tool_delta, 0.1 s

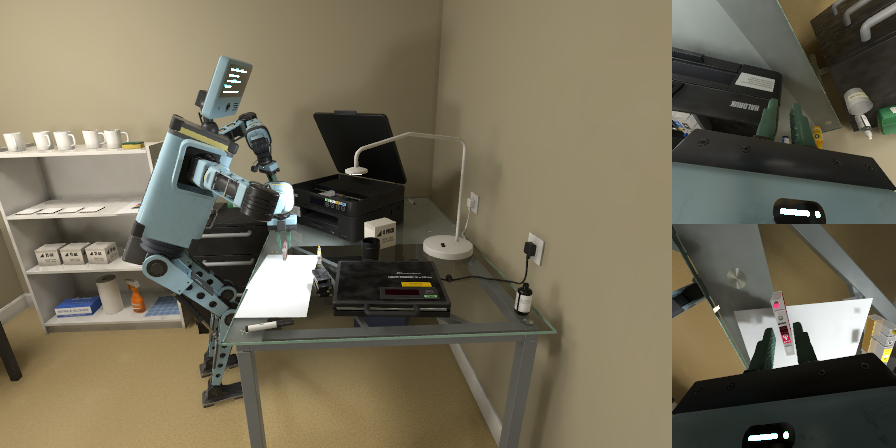R -225 568 1343, 0 100 0, 100 0 4, 26. L -313 417 1746, 21 95 22, -70 -1 71, 19. Base. Camera 621, -1 34 94, 100 3 0

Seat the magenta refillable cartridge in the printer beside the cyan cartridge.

R500500501500500500500 B500500500
